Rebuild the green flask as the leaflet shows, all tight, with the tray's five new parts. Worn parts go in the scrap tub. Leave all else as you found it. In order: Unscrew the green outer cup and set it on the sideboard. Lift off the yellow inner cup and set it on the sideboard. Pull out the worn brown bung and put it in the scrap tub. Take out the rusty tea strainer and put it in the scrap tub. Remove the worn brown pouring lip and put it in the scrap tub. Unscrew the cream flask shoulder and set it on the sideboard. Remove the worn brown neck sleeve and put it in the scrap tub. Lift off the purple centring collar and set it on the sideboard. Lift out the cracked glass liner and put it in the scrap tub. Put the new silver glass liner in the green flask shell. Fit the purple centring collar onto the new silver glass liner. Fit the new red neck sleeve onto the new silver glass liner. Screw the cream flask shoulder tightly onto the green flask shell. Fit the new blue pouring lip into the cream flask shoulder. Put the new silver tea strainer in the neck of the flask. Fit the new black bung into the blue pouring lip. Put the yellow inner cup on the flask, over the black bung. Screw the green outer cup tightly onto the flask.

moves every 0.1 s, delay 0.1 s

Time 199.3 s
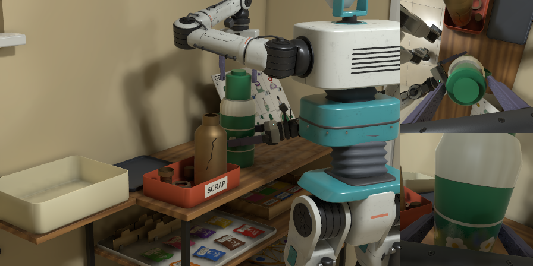C515 R522654793402517507507500600123e661622792 L530603793500600500406500533101e488556734

L500500500500456500500
L500500500500447500500e500496499
L500500500500443500500
L500499499500442500500e500493498
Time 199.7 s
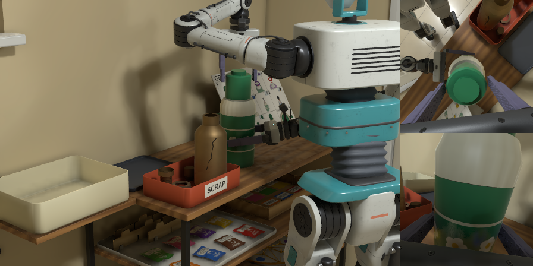C515 R522654793402517507507500600123e660622792 L530603793500600500407500462101e487553733

L500500499500442500500
L500499500500443501500
L501500500500443501500e501494499
L501500500500442500500
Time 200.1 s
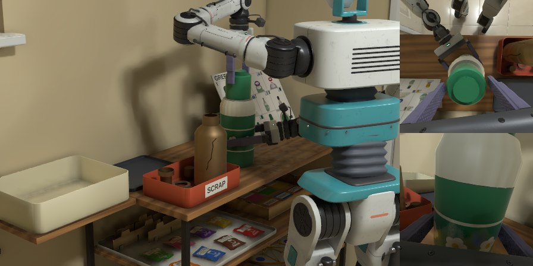C515 R522654793402517507507500600123e661622792 L530603793500600500459500409101e487552733

L500499500500442500500
L500500500500442500500e501493498
L501500500500443500500
L500499499500443500500
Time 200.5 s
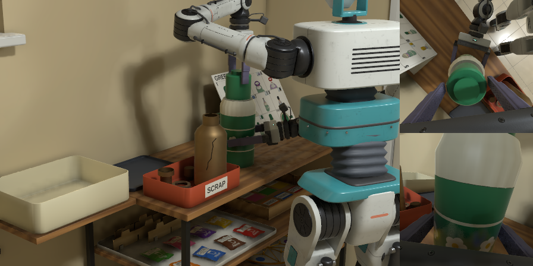C515 R522654793402517507507500600123e660622792 L530603793500600500553500415101e488548732

L500500499500442500500e501492498
L500500499500442500500
L501499500500443500500
L500500500500443500500e501493498
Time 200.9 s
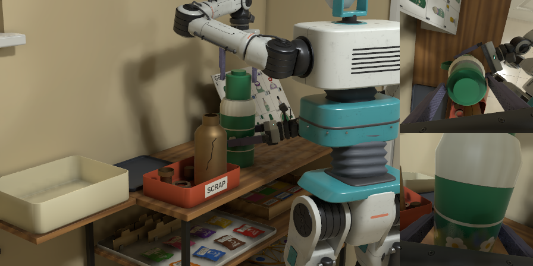C515 R522654793402517507507500600123e660622792 L530603793500600500599500486101e488546731

L500500500500442500500
L500500499500444500500
L501499500500451500500e501493497
L501499500500462500500
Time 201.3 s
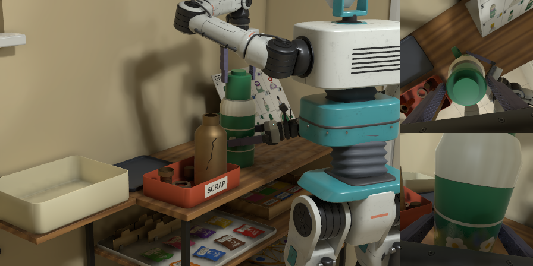C515 R522654793402517507507500600123e660622792 L530603793500600500576500564101e489542731

L500500500500478500500
hold
hold
hold
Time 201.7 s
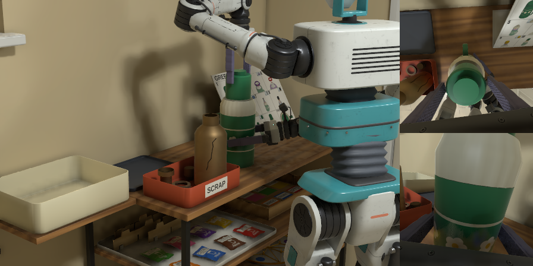C515 R522654793402517507507500600123e660622792 L530603793500600500556500583101e489542730

L500500499500500500460
L500500499500500500460
L500499500500500500460
L501499500
L501500500500500500460
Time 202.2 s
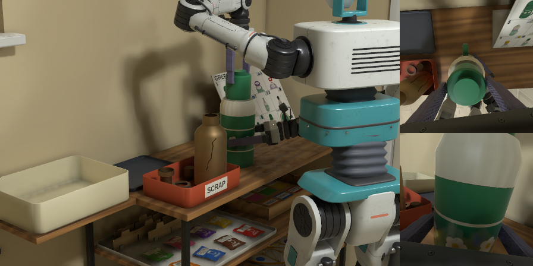C515 R522654793402517507507500600123e661623792 L530603793500600500556500583088e489542730

L501500500500500500490
L501500500500503500490
L501500499500516500490
L500500499500531500500
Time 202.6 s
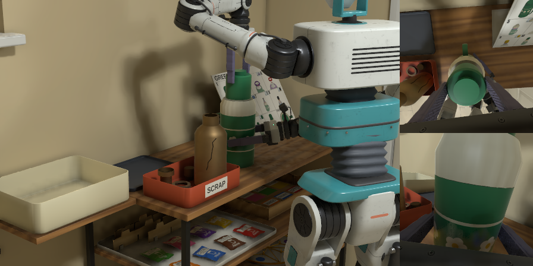C515 R522654793402517507507500600123e661623792 L530603793500600500564500577088e489542731

L500500500500544500500e498505500
L500500500500553500500
L501500500500557500500
L501500500500557500500e499505501
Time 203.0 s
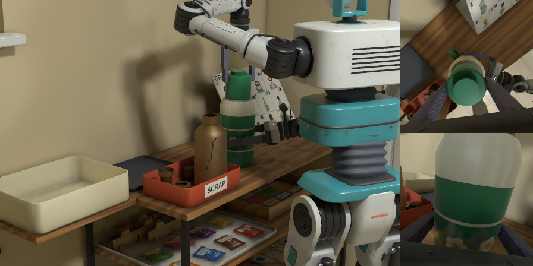C515 R522654793402517507507500600123e661622792 L530603793500600500597500523088e489544731

L501500500500557499500
L501500499500558499500
L501500499500558499500e499505501
L501500499500558499500
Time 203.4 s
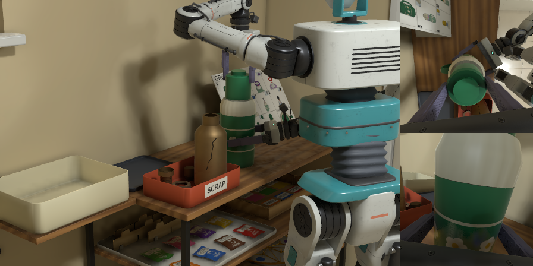C515 R522654793402517507507500600123e661622792 L530604793499600500581501441088e488548732

L500500499500557499500
L500500500499557500500
L500500500499558500500e500505502
L500500499500558500500
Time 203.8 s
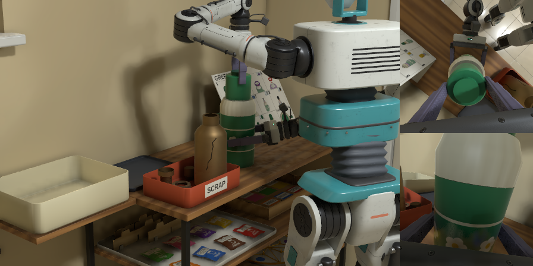C515 R522654793402517507507500600123e660622792 L530604793500600500496500400088e488551733

L500501499500557500500
L500500499499557500500e501504503
L500500500499558500500
L500500499499558500500
